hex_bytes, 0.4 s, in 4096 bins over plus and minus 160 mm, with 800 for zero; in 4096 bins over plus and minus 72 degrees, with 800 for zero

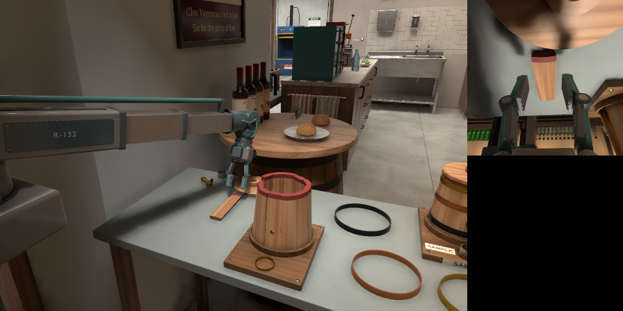R -2 498 1019, -19 90 -38, 89 0 -45, 44. Base. Camera 557, -1 36 93, 100 2 0

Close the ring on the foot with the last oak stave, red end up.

81D7FF843800800800898800800800
